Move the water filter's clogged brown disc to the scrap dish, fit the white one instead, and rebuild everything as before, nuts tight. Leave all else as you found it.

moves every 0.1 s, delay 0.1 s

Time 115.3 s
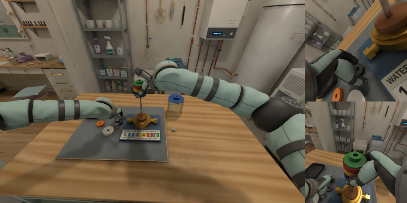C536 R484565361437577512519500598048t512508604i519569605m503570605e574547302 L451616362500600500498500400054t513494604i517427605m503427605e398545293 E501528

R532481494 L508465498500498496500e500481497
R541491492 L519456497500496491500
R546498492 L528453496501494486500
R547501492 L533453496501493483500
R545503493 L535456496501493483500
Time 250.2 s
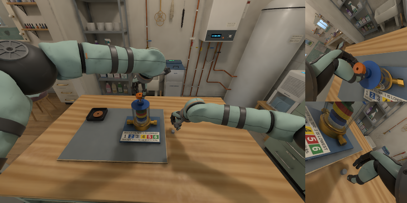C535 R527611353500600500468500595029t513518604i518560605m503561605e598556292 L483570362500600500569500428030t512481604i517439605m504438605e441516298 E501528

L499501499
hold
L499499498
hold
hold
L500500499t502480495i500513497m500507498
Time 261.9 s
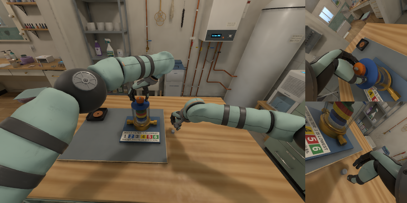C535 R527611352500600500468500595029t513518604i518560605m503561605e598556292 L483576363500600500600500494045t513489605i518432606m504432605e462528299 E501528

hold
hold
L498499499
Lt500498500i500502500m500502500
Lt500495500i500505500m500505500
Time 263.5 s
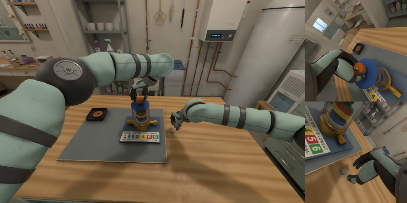C535 R527611353500600500468500595029t513518604i518560605m503561605e598556292 L482576363499600500594500466028t514481604i518440605m503440605e455522299 E501528

L499499498500557499500t502475492i498519495m500509498
L499499498499558499500t500482496i496513497m500506499
L498499498499557499500t499489498i498510498m501504499
L498499498500557499500t499492498i499508498m501503499
L498499498500558500500t499494499i499507499m501502500
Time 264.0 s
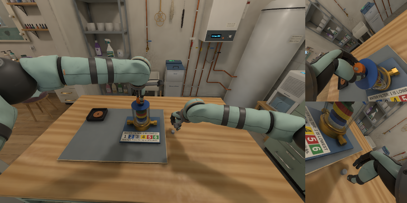C535 R527611353500600500468500595029t513518604i518560605m503561605e598556292 L483576363500600499515499401029t514481605i518440606m503439605e423524300 E501528

L498499498500558500500t498496499i499505499
L497499499500557499500t499492498i499508498m500503499
L497499499499557499500t499486497i499512497m500505498
L497499500499557500500t499482496i500514497m500506498
L498499500499557500500t499476493i499518495m500508498
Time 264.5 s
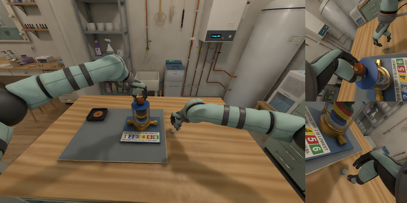C535 R527611353500600500468500595029t513518604i518560605m503561605e598556292 L483576362499600500419499441030t515482604i518440605m503439605e411541300 E501528

L498499500499551499500t499476492i499519494m500508497
L499499500500541499500t498479493i499517495
L499498500500534500500t497483495i500514496m501506498e553501507
L499498500500530500500t495487497i500512497m501504499
L499499499499519500500t494489497i499511497
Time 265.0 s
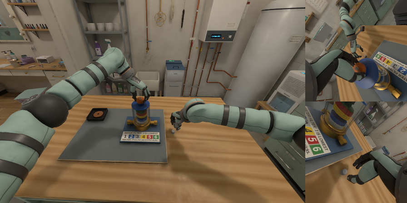C535 R527611353500600500468500595029t513518604i518560605m503561605e598556292 L483576363500600500403500525028t516480604i518439606m503440605e432547306 E501528

Lt494491498i499511498m500504499
L499499498t494491498i499510498
Lt494488497i499512497
Lt496490498i499509498
L500499498500498500500t499497500i499503500m500501500
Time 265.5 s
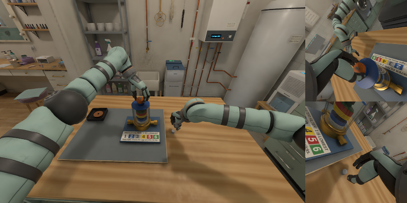C535 R527611353500600500468500595029t513518604i518560605m503561605e598556292 L483576363500600500408500540030t515481604i519439606m504439605e444544307 E501528

L500499498500495500500t500501500i500499500m500499500e491509501
L499499499500488500500t500501500i500498500e480515501
L499499499500478500500t500501500i500498500m500498500
L499499498500464500500t500502500i500498500m500497500
L499499497500452499500t499506500i500495500m500494500
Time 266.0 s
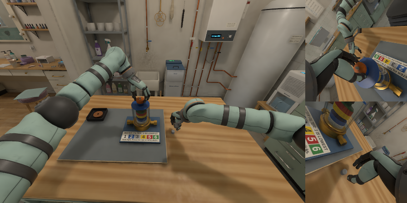C535 R527611353500600500468500595029t513518604i518560605m503561605e598556292 L483576363499600500403499522034t516484605i519437606m504438605e433550306 E501528

L499499496500447499500t498506500m500496500
L500499497500446498500i499497500
L500499498500446498500t498501500m500499500
L501499499500447499500e493484497
L501499499500447500500
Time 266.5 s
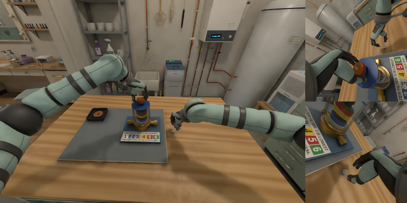C535 R528611353500600500468500595029t513518604i518560605m503561605e599556292 L483576362500600500427500431045t514490605i518432606m504433606e412550301 E501528

L501499499500446500500
L500498499501446499500
L500498499501446500500
L500498499500446500500
L501498499500446500500e553472502
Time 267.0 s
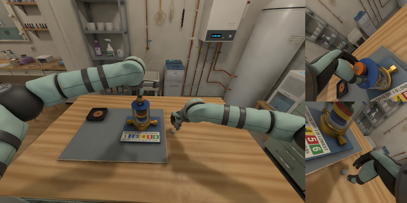C535 R527611353500600500468500595029t513518604i518560605m503561605e598556292 L483576362500600500520500402045t513489605i518432606m504432606e422537303 E501528

L500498499500446501500
L499497499500447501500
L499498498500452500500
L499499497500458500500e556505494
L499499497500466501500
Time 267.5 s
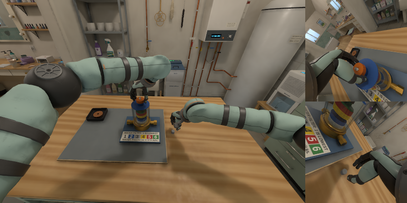C535 R527611353500600500468500595029t513518604i518560605m503561605e598556292 L482576363500600500593500464045t513489605i518432606m504432606e450527302 E501528

L500496498501482500500
hold
hold
hold
hold
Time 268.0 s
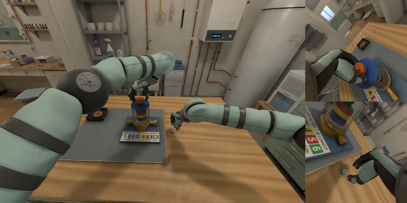C535 R527611353500600500468500595029t513518604i518560605m503561605e598556292 L483576363500600500600500494045t513489605i518432606m504432606e464528299 E501528

hold
hold
L499499497
L498499497
hold
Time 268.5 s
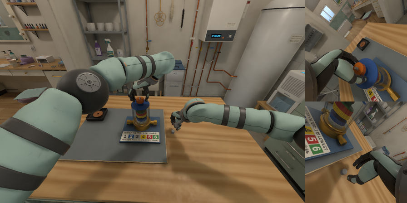C535 R527611353500600500468500595029t513518604i518560605m503561605e598556292 L483576363500600500600500494045t513489605i518432606m504432606e464528299 E501528

hold
Lt499498500i500501500m500502500
Lt499495500i500505500m500505500
Lt500495500m500505500
Lt500495500i500506500m500506500
Lt500495500i500505500m500505500
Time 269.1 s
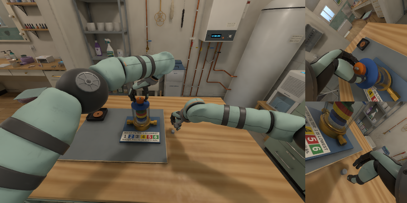C535 R527611353500600500468500595029t513518604i518560605m503561605e598556292 L483576363500600500600500494037t513486605i518436606m504436606e463528299 E501528

Lt500491498i500508498m500503499
Lt502475492i499517495m500508497
Lt504465486i499523492m500511496
Lt503472490i499518494m500509497
L498498498500514500500t503478494i499515496m500506498e488488500
L497498499500535500500t502482495i499513497m501505498
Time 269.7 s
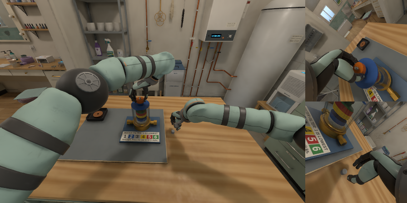C535 R527611353500600500468500595029t513518604i518560605m503561605e598556292 L483576363500600500600500494028t512481604i518440605m503440605e463528299 E501528

L497499498500548500500t501488497i500509498m501503499
L498499498499554499500t500490498i500507499m501502500
L499499499499557499500t499491498i500506498
L499498499500558499500t499489497i500509498m500503499
L500498498500558499500t500484496i500511497m500505498
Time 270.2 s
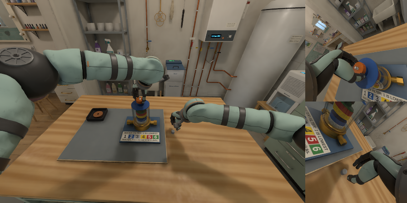C535 R527611353500600500468500595029t513518604i518560605m503561605e598556292 L483576363500600500559500419030t513482604i518439605m504440605e436519300 E501528

L500498498500557500500t501478494i499516496m500507498
L499498498500557500500t503471490i499521494m500510497
L499498498499557499500t503471489i499521493
L499498498499557499500t503473491i499520494m501509497
L499498498500557500500t502477492i499518495m501508497
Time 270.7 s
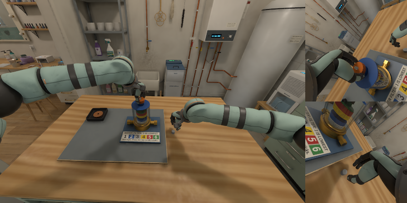C535 R527611352500600500468500595029t513518604i518560605m503561605e599556292 L483576362499600499455499410028t513480604i518439605m503440605e412533298 E501528

L499498499500557500500t502481494i499515496m501506498
L500498498499558499500t501487497i499511498m501504499
L500499498499553499500t500491498i499508498m501503499
L500498498500543500500t500495499i500506499m501502500
L500498498501535501500m500502499e553501509
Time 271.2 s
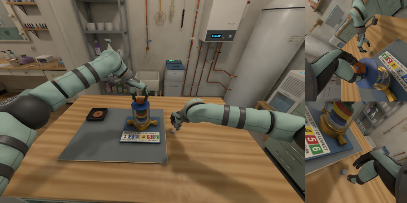C535 R527611352500600500468500595029t513518604i518560605m503561605e598556291 L483576362500600499400500496030t513481604i518439605m503439605e421547304 E501528

L499498498501531501500t500490498i500509498m500504499
L499499497500520501500t500482496i499514497m500506498
L499499496500507501500t501475492i499519494m500509497
Li499519494
Li499518495m501508498
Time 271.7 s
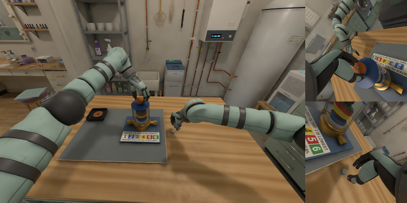C535 R527611353500600500468500595029t513518604i518560605m503561605e598556292 L482576363500600500408500540029t513481604i518440605m503441605e442545306 E501528

Lt501484496i499512497m501506499
L499498497500500500500t501485497i499512498m501505499
L499499497500499500500t501492498i500507499m500503499
L499499497500497500500t500499500i500501500m500501500e500505501
L498499497500493500500t500500499i500499500m500499500e490512501
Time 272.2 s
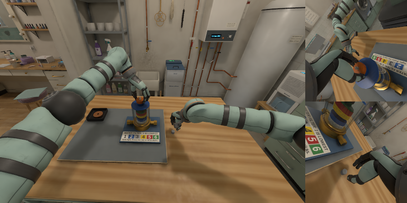C535 R527611353500600500468500595029t513518604i518560605m503561605e598556292 L483576363500600500408500540030t512482605i518440606m503440605e442545306 E501528

L498499497500485500500t500501500i500498500m500498500
L498499498500473500500t500501500i500498500m500498500
L499498498500459500500t501502500i500498499m500497499
L499498497501450499500t501506500i500494500m500494500
L499498497501447499500t501505500i499494500
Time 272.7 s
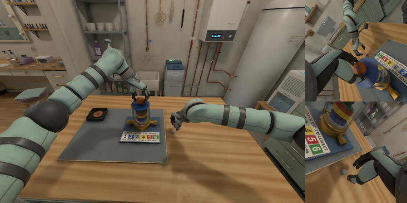C535 R527611352500600500468500595029t513518604i518560605m503561605e598556292 L483576362499600499400499498035t511484604i519436606m503437605e425553305 E501528

L500499498500446499500
L502499499500446499500i499500500
L502498499501447499500
L501498499501446499500
L500498499500446499500
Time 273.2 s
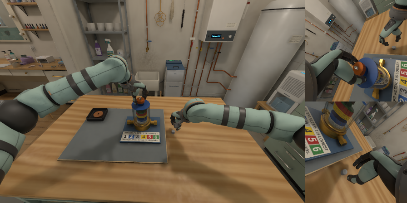C535 R527611353500600500468500595029t513518604i518560605m503561605e598556292 L483577362499600500449499414045t512489604i517432606m503432605e412547301 E501528

L500498499500446500500
L500498499500446500500
L501498499500446500500
L500498499500446501500
L499498499500446501500
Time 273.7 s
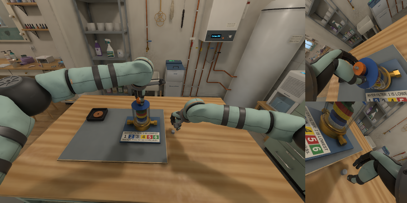C535 R527611353500600500468500595029t513518604i518560605m503561605e598556292 L483577363501600500547499412045t512489604i517432606m503432605e429533303 E501528

L500498498500449501500
L500498498500455501500
L498500497500460501500e559504491
L499498498500472500500
L501494498502488499500
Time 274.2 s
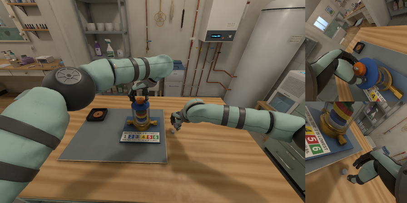C535 R527611353500600500468500595029t513518604i518560605m503561605e598556292 L482578363499600499599501484045t512489604i517432606m503432605e459528301 E501528

hold
hold
hold
hold
Lt500496500i500503500m500503500
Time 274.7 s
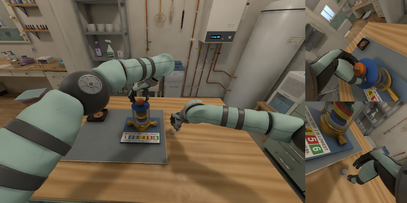C535 R527612353500600500468500595029t513518604i518560605m503561605e598556292 L483577363500600500600500495045t512489604i517432606m503432605e464529300 E501528

Lt500495500i500505500m500505500
Lt500495500i500505500m500505500
Lt500496500i500506500m500505500
Lt500496500m500504500
Lt501492499i500506499m500502499
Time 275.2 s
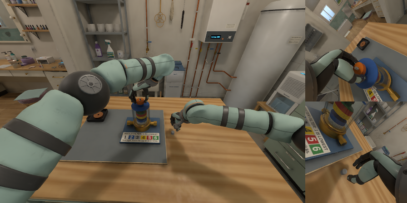C535 R527612353500600500468500595029t513518604i518560605m503561605e598556292 L483577363500600500600500494035t513485604i517437606m503438605e464529300 E501528

Lt502480495i500513496m500505498
Lt503470490i500520494m500509497
L498498498500505500500t503467488i499522493m501510497
L497498498500523500500t503467487i499523492m501512496
L498499498499541500500t502470489i499521493m501511497e459475501
L498498498499551500500t502471490i499520494m500510497
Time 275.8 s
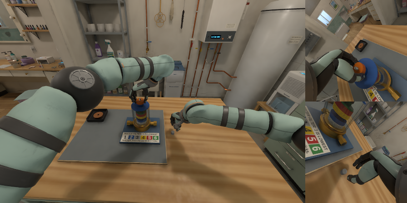C535 R527612353500600500468500595029t513518604i518560605m503561605e597556292 L482578363500600500598500479029t513482604i518440605m503441605e458525300 E501528

L498498498500556499500t502474492i498518495m500508498
L499499498500558499500t500478494i498515496m500507498
L499499498500558499500t500484496i499511497m501505499
L499499498499558500500t499489498i500509498m501503499
L499499498500558500500t499492499i500507499m501502500
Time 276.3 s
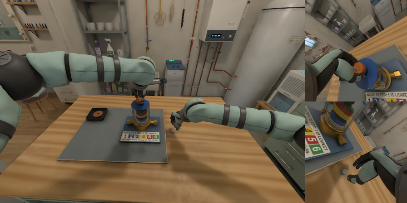C535 R527611352500600500468500595029t513518604i518560605m503561605e598556292 L483576362500600500532500405030t514482604i517440605m503441605e428522299 E501528

L499499498500557499500t499493499i500507499m500503499
L498499498499557499500t499489498i500509498m500504499
L498499498499557500500t500488497m500505498
L499499499500557500500t500486496i499512497m500506498
L499499499500558499500t500485496i499513497m501507498
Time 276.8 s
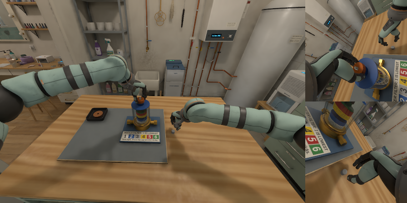C535 R527611352500600500468500595029t513518604i518560605m503561605e598556292 L483576362499600499431499428030t513482605i518439606m503440605e410538299 E501528

L498499499499557499500t501480494i499514496m501507498
L499499499499550499500t501475492i499518495m501509497
L499498499500540499500
L499497499500534500500e558499506
L499498498500528501500t500478493i499517495
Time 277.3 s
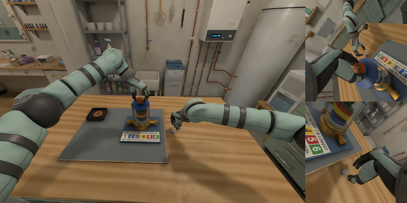C535 R527611352500600500468500595029t513518604i518560605m503561605e598556292 L482576362501600500401501516029t514481604i518439605m504440605e428546305 E501528

L499499497500515501500t498481495i499516496m500508498
Lt497484496i499514497m500507498
Lt497486497i499512497m500505499
Lt497489498i499509498m500504499
R498502499 L499499498t499493499i499506499m500503500
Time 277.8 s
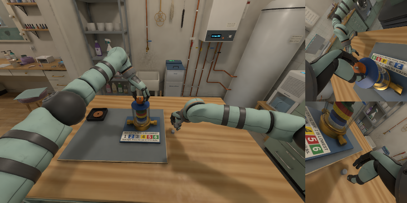C535 R527611353500600500468500595029t513518604i518560605m503561605e598556292 L483576363500600500408500540030t514482604i519439606m503440605e442545306 E501528

R494512497 L499499498500498500500t500499500i500501500m500501500
R492519497 L499499498500493500500t501500500i500499500m500499500e489511501
R495521498 L499499498500485500500t500501500i500499500
R498517499 L499499498500474500500t500501500i500498500m500498500
R499508498 L499499497500460500500t500502500i500498500m500497500
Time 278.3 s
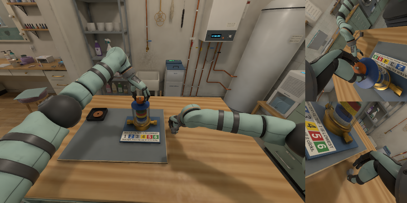C535 R525618352500600500468500595029t513518604i518560605m503561605e596560293 L483576363500600500404500529034t514484605i519437606m503439606e436549306 E501528

L498499497500450499500t500506499i500494499m500493499
L499498497500446499500t499505500i499495500m500495500
R500498499 L500498498500446499500t499503500i499497500m500497500
L501499499501447499500i499500500
L501499499501447499500
